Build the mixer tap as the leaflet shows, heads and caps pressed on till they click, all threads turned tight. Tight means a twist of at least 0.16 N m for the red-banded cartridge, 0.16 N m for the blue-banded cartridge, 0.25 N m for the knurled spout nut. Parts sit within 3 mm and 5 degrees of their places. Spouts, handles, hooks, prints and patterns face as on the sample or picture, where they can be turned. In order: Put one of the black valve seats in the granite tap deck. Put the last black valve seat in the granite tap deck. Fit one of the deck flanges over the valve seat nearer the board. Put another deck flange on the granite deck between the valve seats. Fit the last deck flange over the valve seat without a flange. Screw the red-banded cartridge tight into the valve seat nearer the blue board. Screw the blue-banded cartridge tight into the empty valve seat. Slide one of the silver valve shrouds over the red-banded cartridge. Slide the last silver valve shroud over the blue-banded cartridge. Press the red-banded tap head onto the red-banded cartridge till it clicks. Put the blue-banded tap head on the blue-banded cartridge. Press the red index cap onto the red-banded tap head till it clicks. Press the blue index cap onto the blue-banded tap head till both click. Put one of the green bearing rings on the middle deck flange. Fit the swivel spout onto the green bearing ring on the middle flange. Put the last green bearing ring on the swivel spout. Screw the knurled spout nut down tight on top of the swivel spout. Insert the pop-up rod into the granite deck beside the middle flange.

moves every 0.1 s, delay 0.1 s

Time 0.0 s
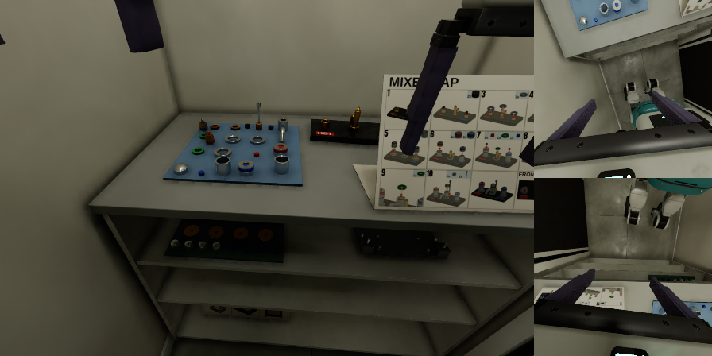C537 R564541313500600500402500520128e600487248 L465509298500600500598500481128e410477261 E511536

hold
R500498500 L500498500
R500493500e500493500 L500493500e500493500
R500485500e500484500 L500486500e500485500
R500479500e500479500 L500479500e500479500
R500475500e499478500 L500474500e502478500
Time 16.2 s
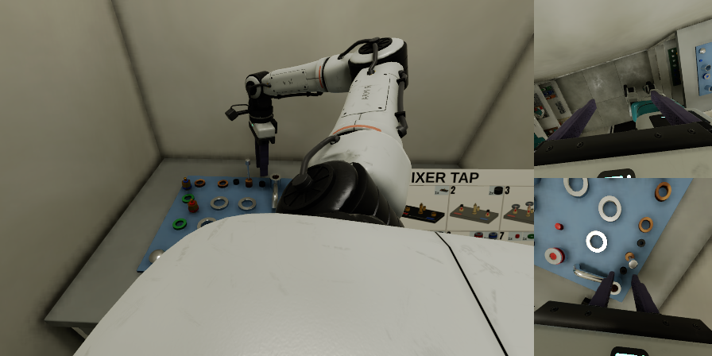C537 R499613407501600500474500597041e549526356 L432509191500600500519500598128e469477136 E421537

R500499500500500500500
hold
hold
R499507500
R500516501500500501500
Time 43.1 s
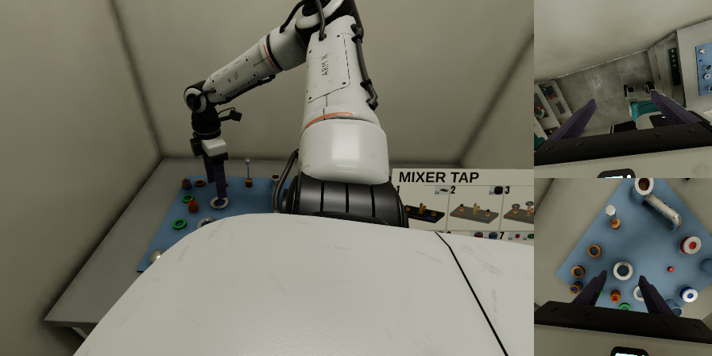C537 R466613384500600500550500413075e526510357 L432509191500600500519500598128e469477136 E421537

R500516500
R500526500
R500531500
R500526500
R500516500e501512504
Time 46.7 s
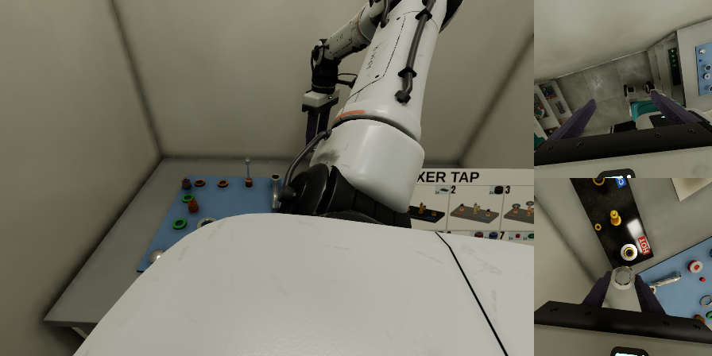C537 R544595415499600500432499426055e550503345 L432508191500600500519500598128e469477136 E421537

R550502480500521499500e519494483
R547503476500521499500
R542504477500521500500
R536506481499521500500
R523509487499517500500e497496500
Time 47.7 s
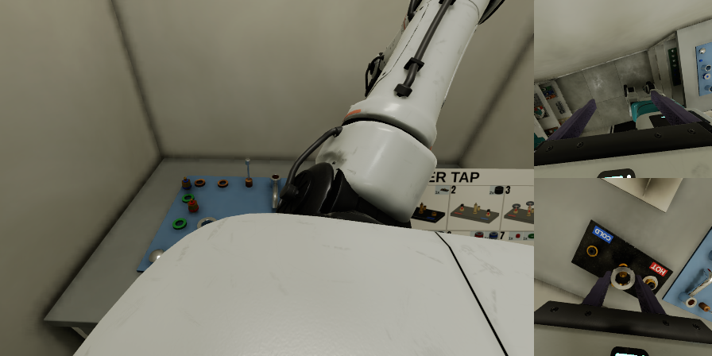C537 R574601401500600500403500475055e558498336 L432508191500600500519500598128e469477136 E421537

R499501500
R499508500e496502505
R500516500e494504509
R500524500
R500529500
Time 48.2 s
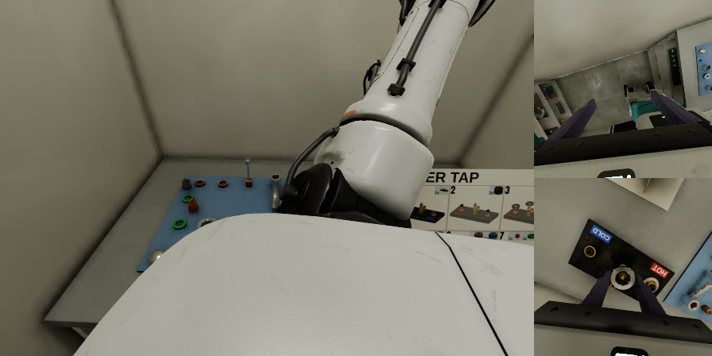C537 R574606401500600500403500475055e556500338 L432509191500600500519500598128e469477136 E421537

R499530500
R500528500
R500522500
R500515500
R500511500
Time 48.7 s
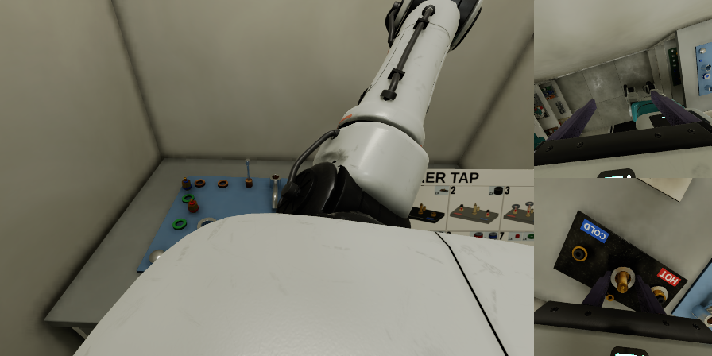C537 R574620401499600500403500475055e557507343 L432509191500600500519500598128e469477136 E421537

R500510500
hold
R500502500
hold
hold
R500501500500500500519
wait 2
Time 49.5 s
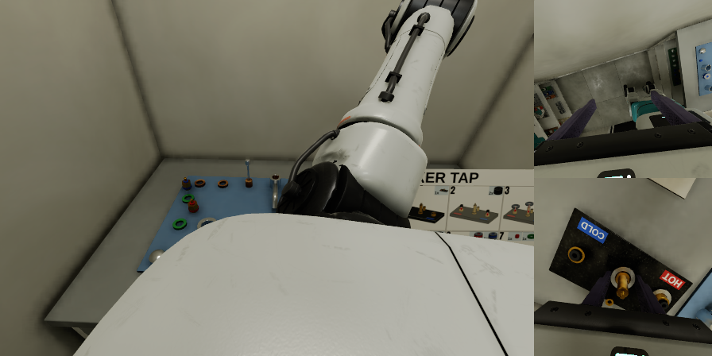C537 R574623401500600500403500475055e557509345 L432509191500600500519500598128e469477136 E421537

hold
hold
hold
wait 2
R500491500
R500481500
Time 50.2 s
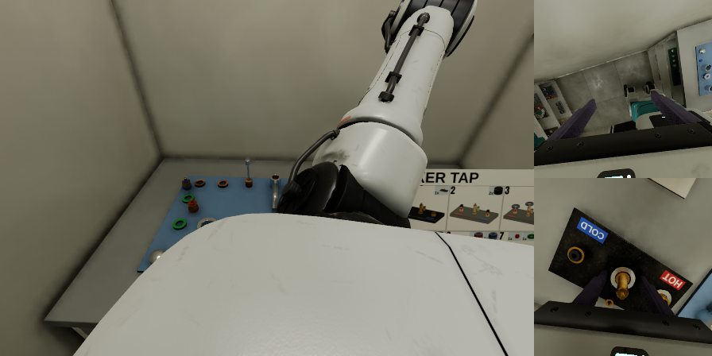C537 R574624401500600500403500475074e557509345 L432509191500600500519500598128e469477136 E421537

R500467499
R499456500500499500503e499479485
R495451502499496500500e497478484
R489455503499492500500
R473472508500488500500
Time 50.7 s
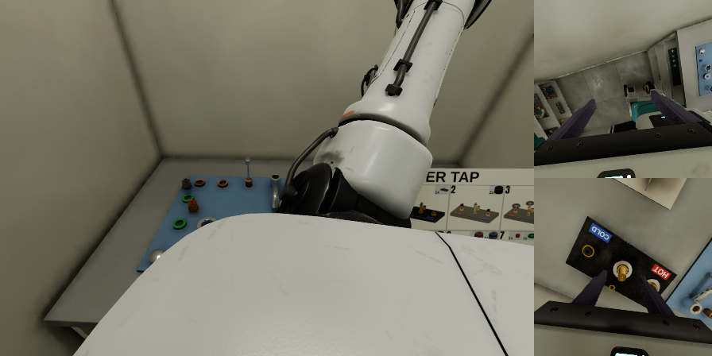C537 R573605401500600500404500472077e555499339 L432508191500600500519500598128e469477136 E421537

R457490512500485500500
R449501512499483500500
R448505510499483501500e486501509
R448506506500483501500e488501507
R447505503501483501500e486499506
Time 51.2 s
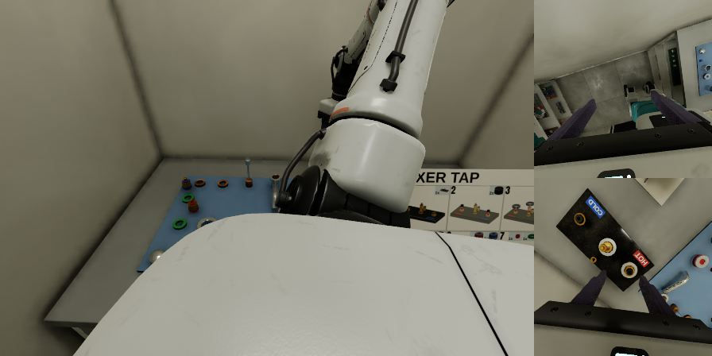C537 R552598406501600499415500447077e547495340 L432509191500600500519500598128e469477136 E421537

R447505498500483501500e485498505
R447505494500483500500e486497504
R448506489500483500500e486496502
R449506485500483501500
R451505480500483501500
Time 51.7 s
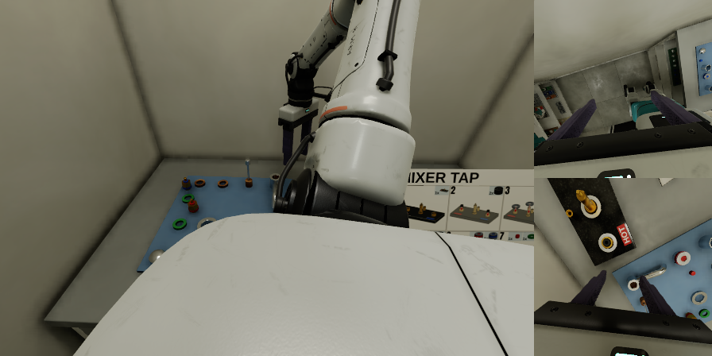C537 R523601405501600500437500422077e539494343 L432509191500600500519500598128e469477136 E421537

R453505477500483501500
R455505473500483501500
R457506470500483501500
R459506468500483501500
R459505466500484501500e487496499
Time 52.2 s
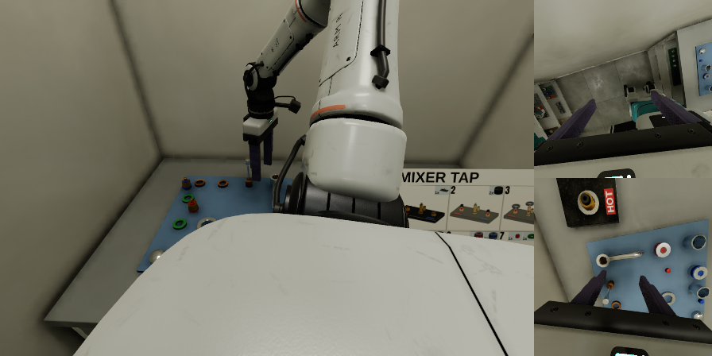C537 R497604391501600500466500406077e530490342 L432509191500600500519500598128e469477136 E421537

R460505465500484500500e486497499
R460506465499483500500e483499500
R460506466499483501500
R461505467499483501500
R465507469500483501500
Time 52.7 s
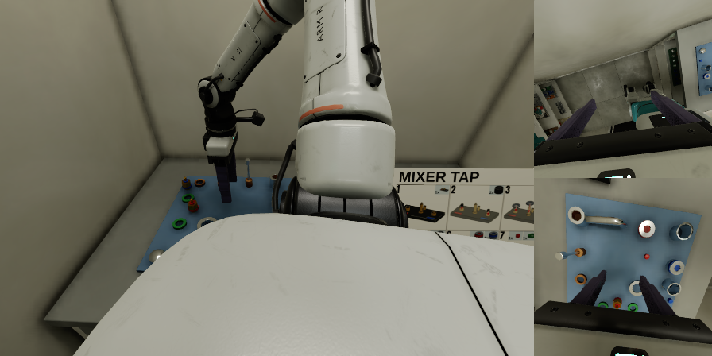C537 R475607373500600500497500400077e520488342 L432508191500600500519500598128e469477136 E421537

R470509474500484501500
R480510483499487500500
R490511491499490500500
R496508497500494501500
hold
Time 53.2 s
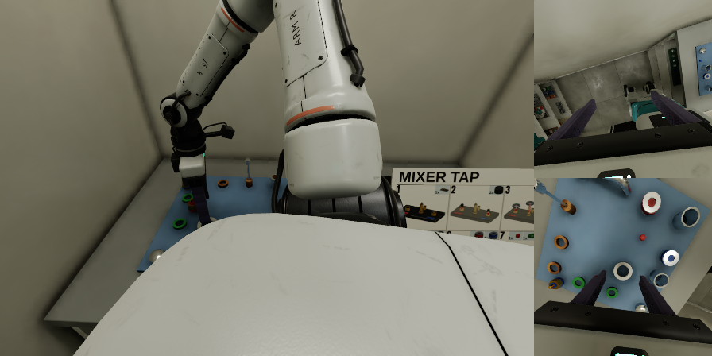C537 R462612361501600500524500403077e510490343 L432508191500600500519500598128e469477136 E421537

hold
hold
R500507500
R500516501
R500526501
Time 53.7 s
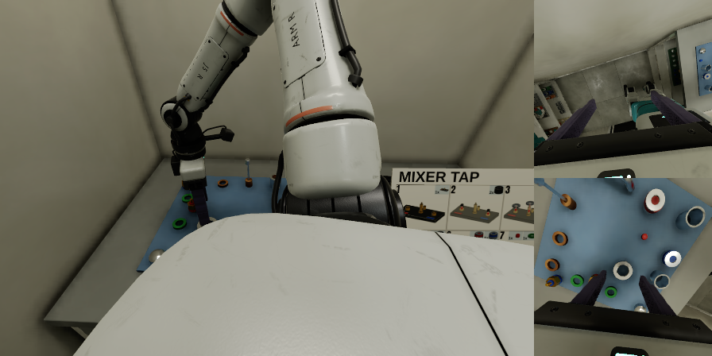C537 R461614361500600500525500403077e510491344 L432508191500600500519500598128e469477136 E421537

R500531500
R500525500
R500516500
R500508500
hold
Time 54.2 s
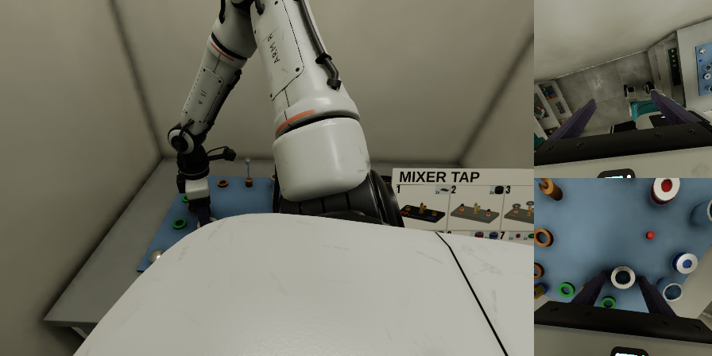C537 R461627361500600500525500403077e502498348 L432508191500600500519500598128e469477136 E421537

hold
R500499500500500500470
hold
hold
hold
hold
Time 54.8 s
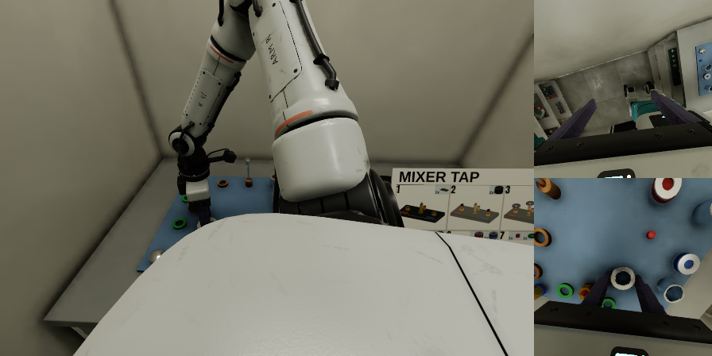C537 R461627361500600500525500403055e502498348 L432508191500600500519500598128e469477136 E421537

hold
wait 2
R500492500
R500481500
R500466500e521485493
R501455501
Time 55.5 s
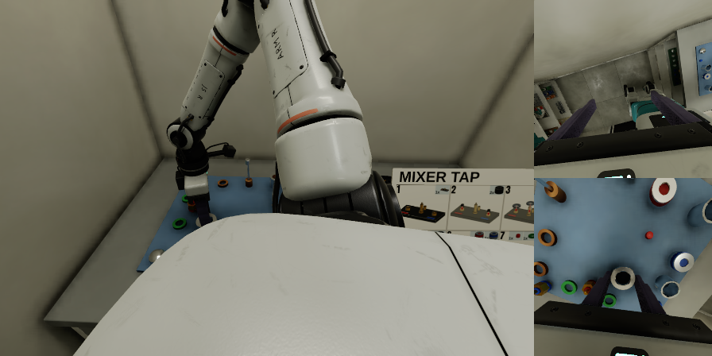C537 R461621361500600500525500403055e504496347 L432508191500600500519500598128e469477136 E421537

R505451505499503500500
R512454512499507499500
R521466523500511499500
R529479534500514500500
R534490539500515500500
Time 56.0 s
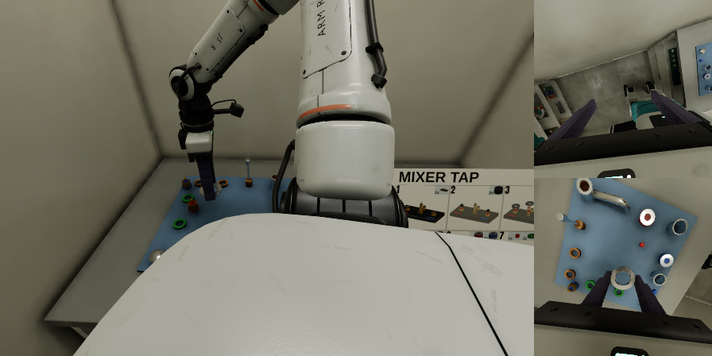C537 R468599369500600500513500401055e520487340 L432509191500600500519500598128e469477136 E421537

R536495540500515499500
R536496540501515499500
R535496540501515499500
R536496540500515499500
R537496540500515500500
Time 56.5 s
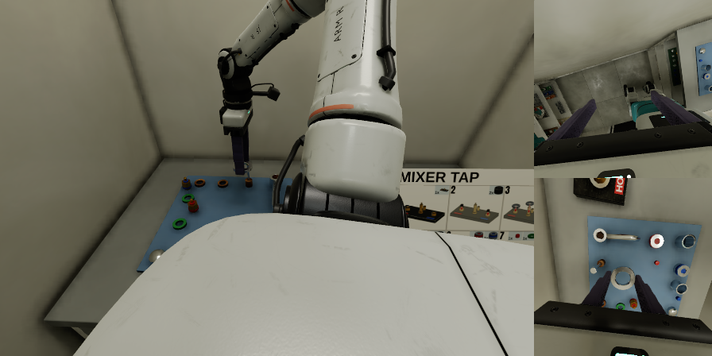C537 R487596390500600499484499401055e529489342 L432509191500600501519499598128e469477136 E421537

R538496538501515500500e512511507
R540496535501515499500
R542496531501515499500
R545496528501514499500
R548496523500514499500
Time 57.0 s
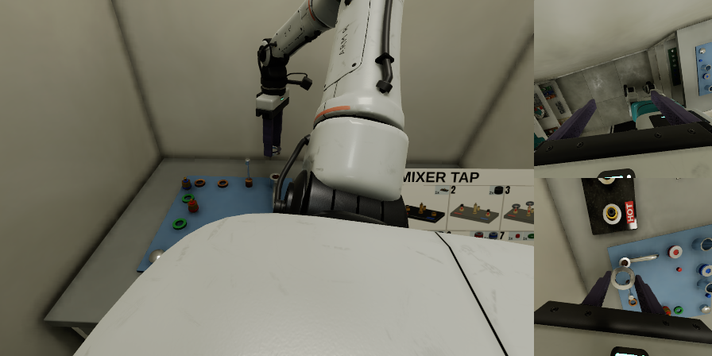C537 R510594409499600500457499410055e535495346 L432509191500600501519499598128e469477136 E421537

R550496518500515500500
R552497511501515500500
R553497505501515499500
R553496499500515499500
R553497494500515499500e519501492
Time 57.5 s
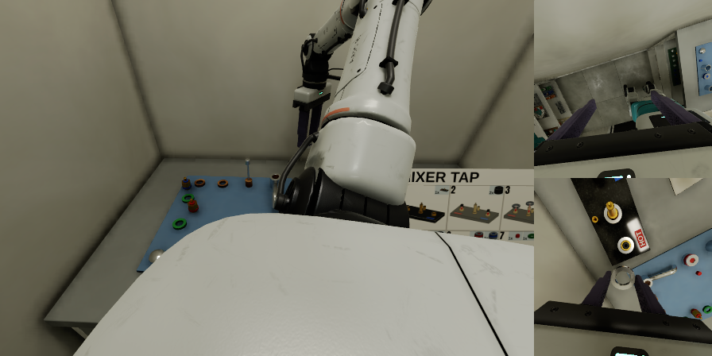C537 R538592416499600500434500425055e542499346 L432509191500600501519499598128e469477136 E421537

R553498490500515499500e520500490
R552498486500515499500e518498489
R551498484500515499500e517497489
R551499483500514499500
R551499483500514500500
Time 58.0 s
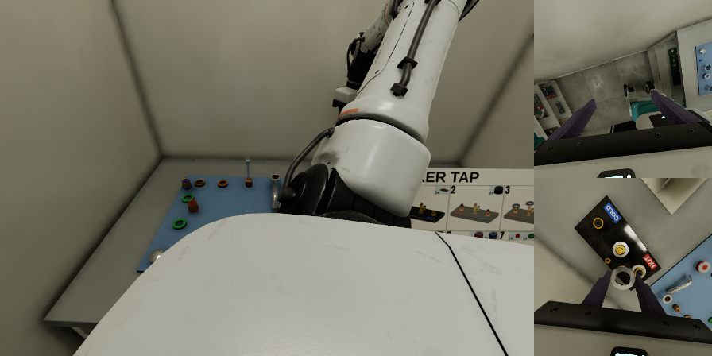C537 R566591409500600500415500447055e553498340 L432509191500600500519500598128e469477136 E421537

R550499483499515500500
R550501483499515499500
R549507484500515499500
R542520486500515499500
R533533489500515499500e517521501
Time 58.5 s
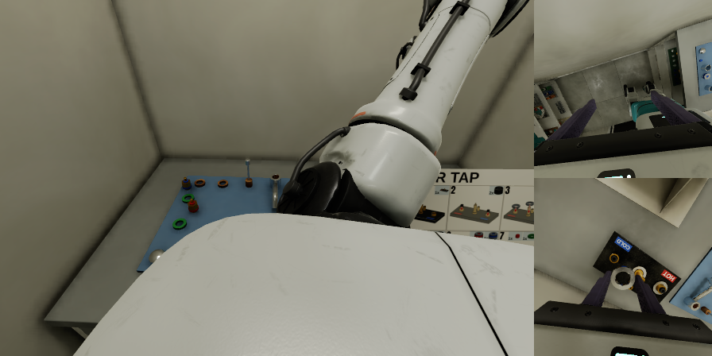C537 R593593400499600500404499473055e562501335 L432509191500600500519500598128e469477136 E421537

R519541494500515499500
R508541498500514499500
R501532500500512499500
R499520501500509500500
R500509500
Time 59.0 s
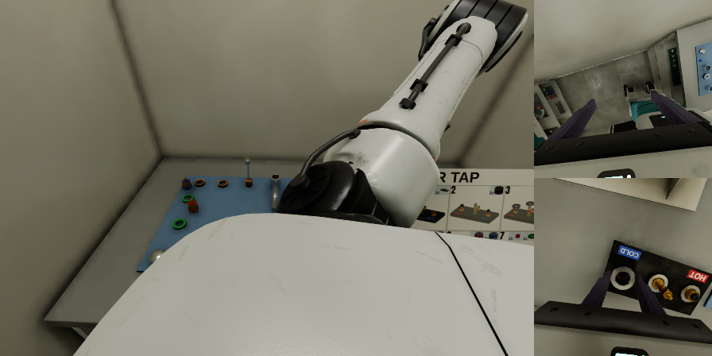C537 R600613397500600500400500498055e568512338 L432508191500600500519500598128e469477136 E421537

R500502500500501500500
hold
hold
R500506500
R500512500
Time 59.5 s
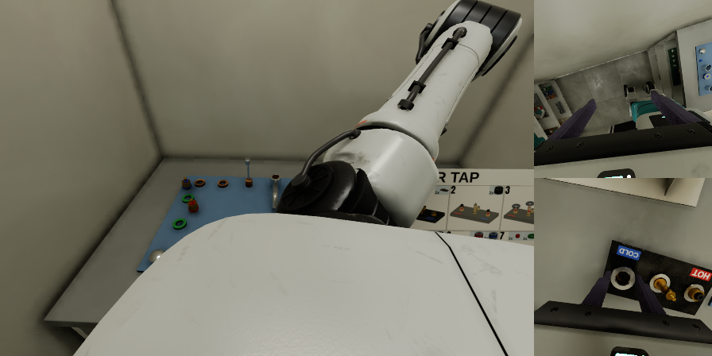C537 R600614397500600500400500500055e568513339 L432509191500600500519500598128e469477136 E421537

R499514500
R499514500
R500514500
R500513500
R500508500
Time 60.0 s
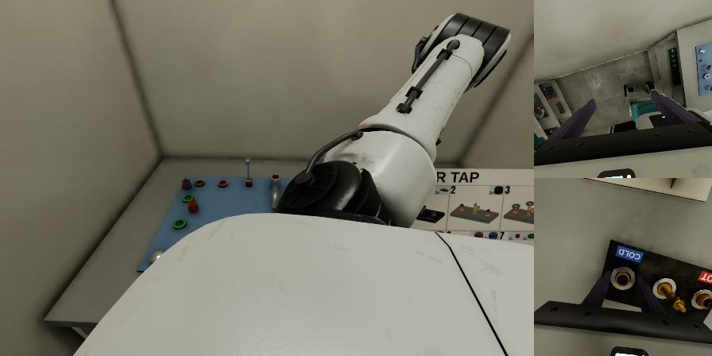C537 R600622397500600500400500500055e568517340 L432509191500600500519500598128e469477136 E421537

hold
hold
hold
R500501500500500500519
hold
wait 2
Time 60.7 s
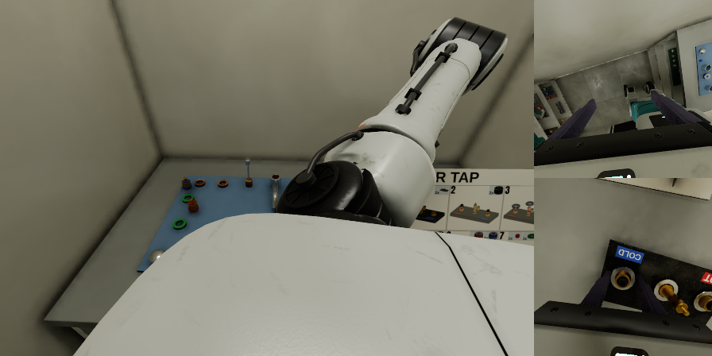C537 R600623397500600500400500500068e568519341 L432509191500600500519500598128e469477136 E421537

hold
hold
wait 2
R500491500
R500480500
R500466500
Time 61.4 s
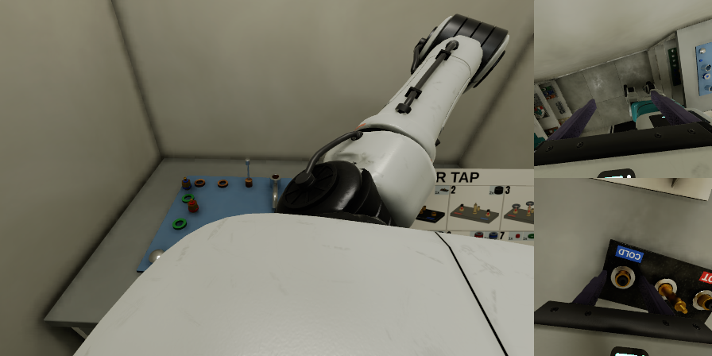C537 R600621397500600500400500500074e568518340 L432508191500600500519500598128e469477136 E421537

R497457500500499500472
R488454502500492500500e493473489
R475459504500483500500
R461475507500474501500
R451491508500467501500
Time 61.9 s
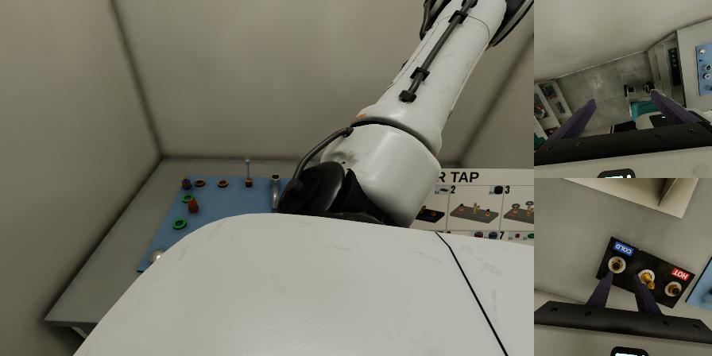C537 R593599399501600500401501483046e564504336 L432508191500600500519500598128e469477136 E421537

R447500508500464500500
R447503506500464500500e491492501
R446504504500465501500e494495501
R446504502500465501500e494496502
R447504499500464500500e493496502
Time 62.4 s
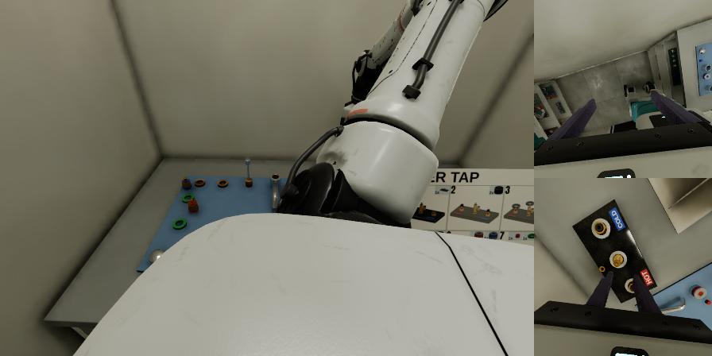C537 R564599402500600500434500425046e558498335 L432509191500600500519500598128e469477136 E421537

R447505497500464501500
R447506494500465501500
R447506491500465500500
R448507487500465500500
R449507485500465501500e497503505
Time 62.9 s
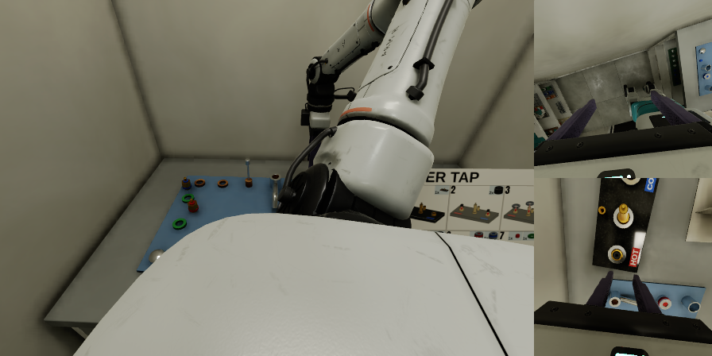C537 R534602399501600500496500400046e553496337 L432508191500600500519500598128e469477136 E421537

R450507482499464501500
R451507481499464501500
R455508481500465501500
R460507482500465501500
R470504487500465500500
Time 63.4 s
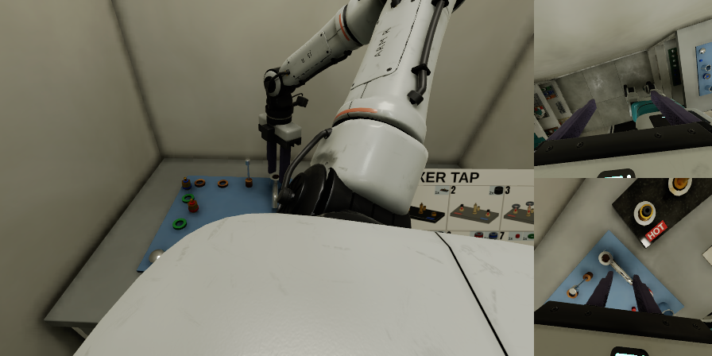C537 R508607389500600500560500420046e550497341 L432509191500600500519500598128e469477136 E421537

R481503492500465500500e504511507
R491502496500464501500
R497501499500464501500
R501500500500465500500
R501500500500466500500
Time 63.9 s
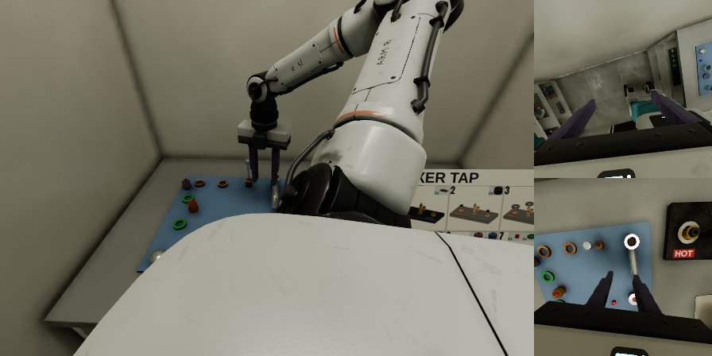C537 R501608386500600500597500475046e551503344 L432509191500600500519500598128e469477136 E421537

R500500500499471500500
R500500500500478500500
R500500500500488500500
hold
hold
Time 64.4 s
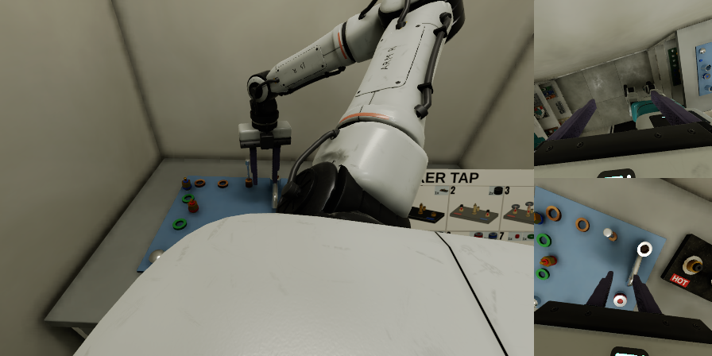C537 R501608386500600500599500516046e553505345 L432509191500600500519500598128e469477136 E421537

hold
B502500505
B506500518
R499500500 B511500535
R497500500 B516501550
L499501499 B520501559
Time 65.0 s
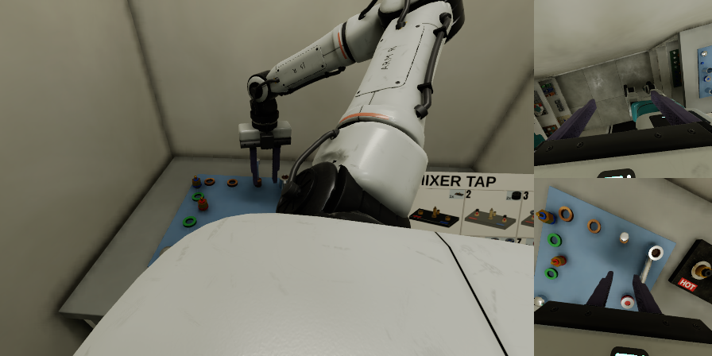C537 R501608386500600500599500515046e553506345 L432509191500600500519500598128e469477136 E420537

B520501560
B517501552
L501499500 B512501538
B507500520
R502500500
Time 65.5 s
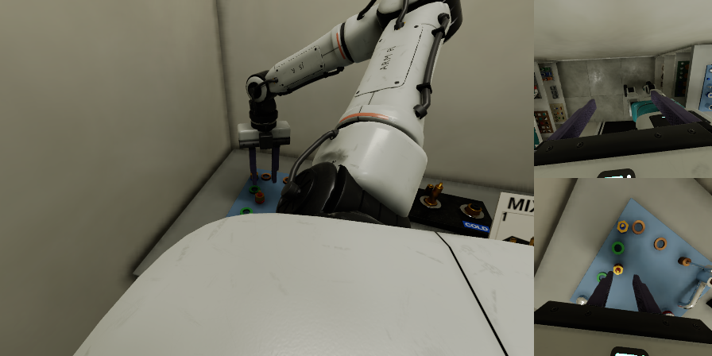C537 R501608386501600500599500515046e553506345 L432509191500600501519499598128e470477136 E421537

L501500502
R502500500
hold
L499500499
R499500500
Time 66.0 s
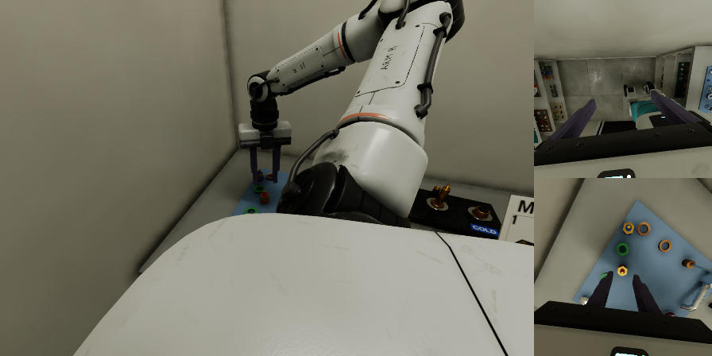C537 R501608386500600500599500515046e553505345 L432509191500600500519500598128e469477136 E421537

hold
hold
R500501500
R500508500
R500517500500499500500
R500527500
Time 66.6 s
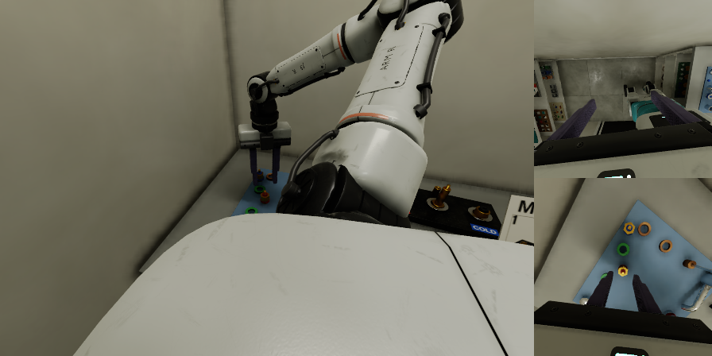C537 R501609386500600500599500515046e553506345 L432509191500600500519500598128e469477136 E421537

R500533500
R500528500
R500519500
R500509500
hold
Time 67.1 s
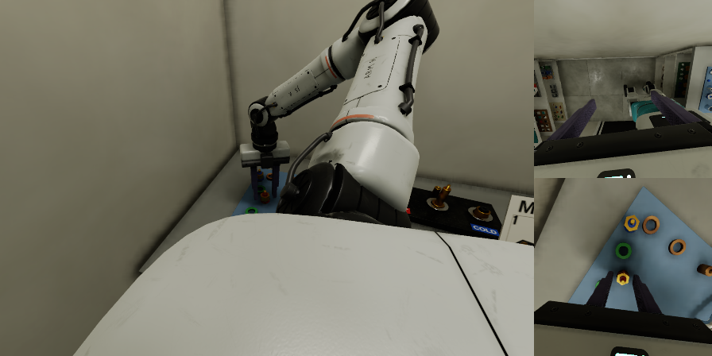C537 R501623386500600500599500516046e549511350 L432509191500600500519500598128e469477136 E421537

hold
R500499500500500500471
hold
hold
hold
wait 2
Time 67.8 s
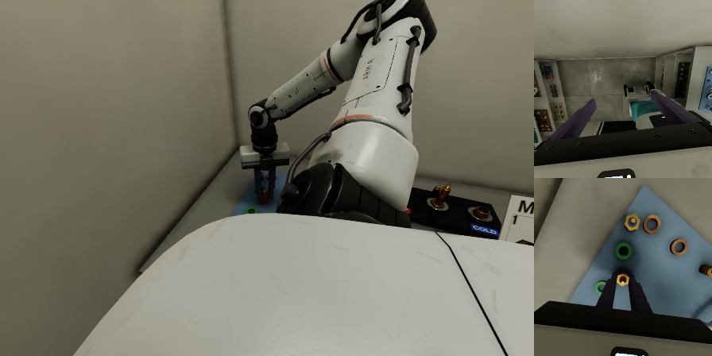C537 R501624386500600500599500516025e549511350 L432509191500600500519500598128e469477136 E421537

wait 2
R500492500
R500481500
R501466500
R503456503
R514460513e514492487
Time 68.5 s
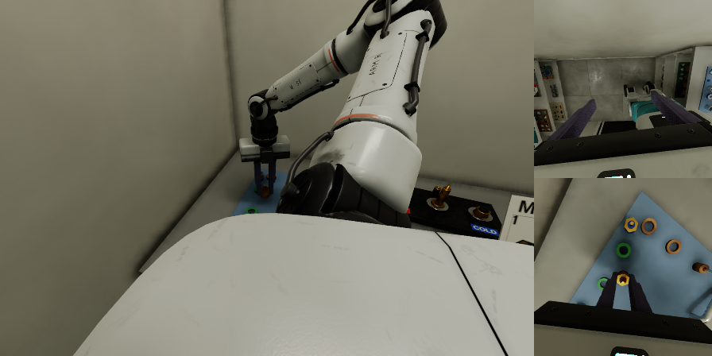C537 R501616386500600500599500516025e551508347 L432509191500600500519500598128e469477136 E421537

R526472524
R535486532
R538496536
R539500537
R540500537
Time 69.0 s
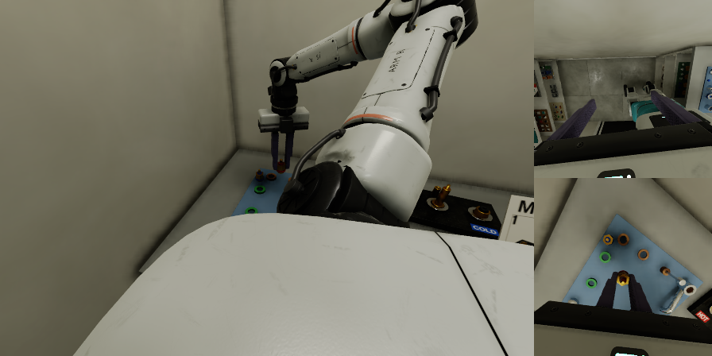C537 R515603399499600499599501516025e557507344 L432509191500600500519500598128e469477136 E421537

R542499535
R545500532
R547500527
R550500521
R552501512e510514499
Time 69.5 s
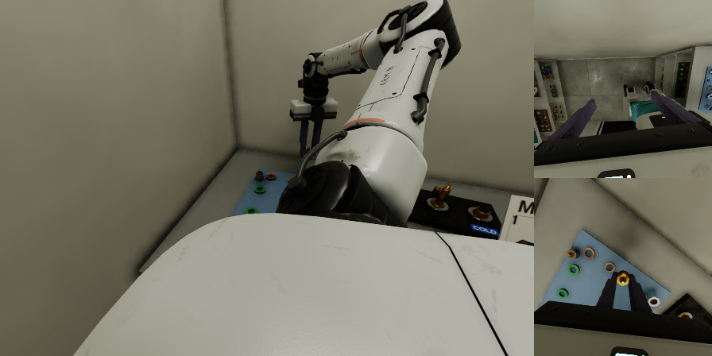C537 R539603417499600499599501516025e557515347 L432509191500600501519500598128e469477136 E421537

R553501504
R553501494
R552501486
R549502478
R546503472
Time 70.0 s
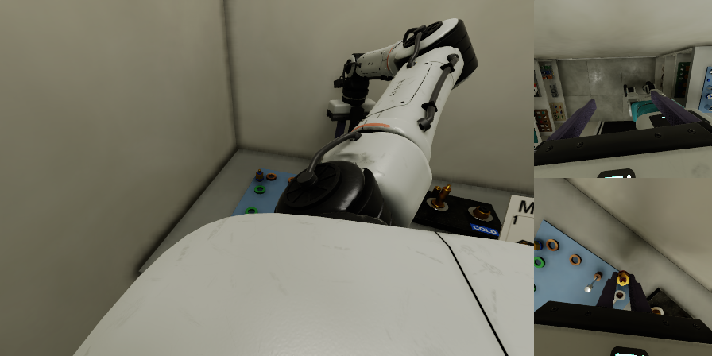C537 R568604417500600500599500516025e565520344 L432509191500600500519500598128e469477136 E421537

R544503468
R542502465
R541502464
R539503464
R535505468
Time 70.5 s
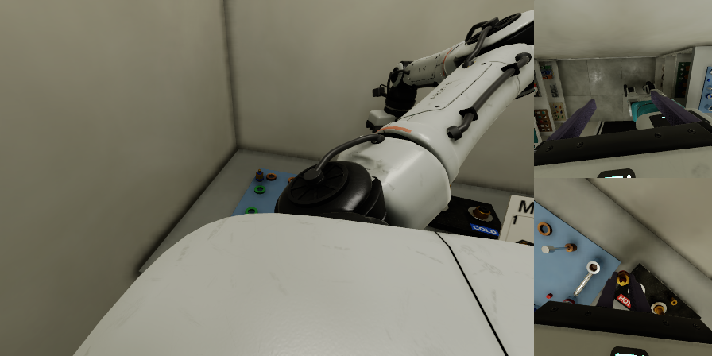C537 R592605399500600500599500516025e578517328 L432509191500600500519500598128e469477136 E421537

R530506473e503489487
R520509482e494486499
R511510491e494492504
R504507497e497498503
hold
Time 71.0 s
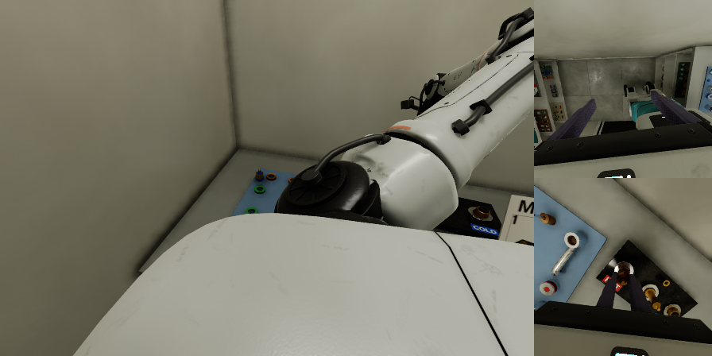C537 R605610387500600500599500516025e580513322 L432509191500600500519500598128e469477136 E421537

hold
hold
R500505500
R501509501
R501511501
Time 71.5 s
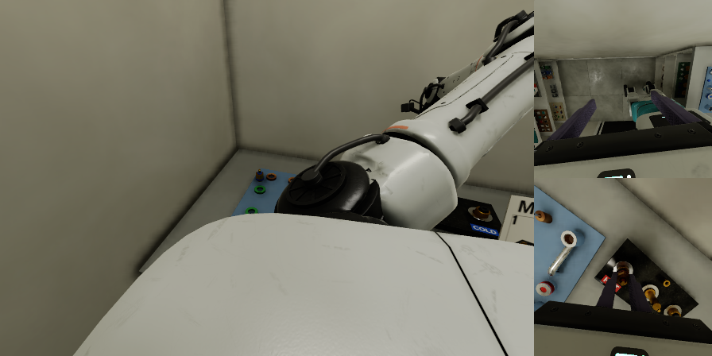C537 R605612387500600500599500516025e580513323 L432509191500600500519500598128e469477136 E421537

R500512500
R500514500
R499513500
R500510500
hold
